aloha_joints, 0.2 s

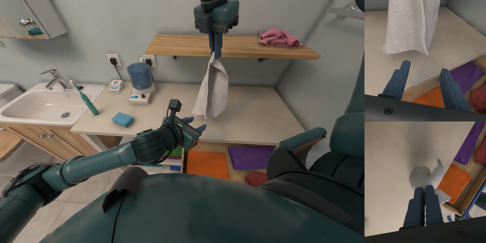R joints 134 40 -116 91 -71 105 114, 465 -276 1250, 2 -28 -96, -95 -30 7, 4. L joints 53 13 -79 123 -163 59 44, 347 -171 1071, 43 -80 -43, -88 -47 -1, 45. Torso joints 474. Base. Head -20 49. Camera 103 -27 1399, 62 -23 -75, -34 -94 0
[0.930, 0.221, -1.383, 2.148, -2.842, 1.037, 0.769, 0.41, 2.331, 0.696, -2.017, 1.582, -1.234, 1.837, 1.991, 0.04, 0.474, 0.000, 0.000, 0.000, -0.350, 0.849]

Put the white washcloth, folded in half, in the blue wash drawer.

[0.952, 0.125, -1.380, 2.068, -2.820, 1.107, 0.777, 0.41, 2.331, 0.696, -2.017, 1.582, -1.234, 1.836, 1.993, 0.04, 0.474, 0.000, 0.000, 0.001, -0.350, 0.848]
